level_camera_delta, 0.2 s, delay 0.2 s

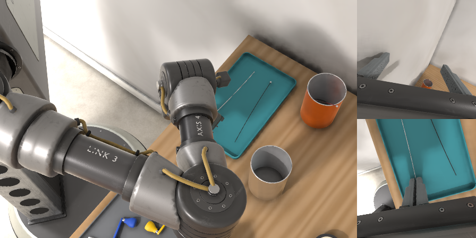R 0 974 514, 25 93 27, 72 0 -69, 3. L 2 544 770, 97 7 -22, -22 -4 -97, 110. Camera 993, -6 88 47, 100 7 0

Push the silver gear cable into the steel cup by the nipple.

R503438491488493502497 L500500500
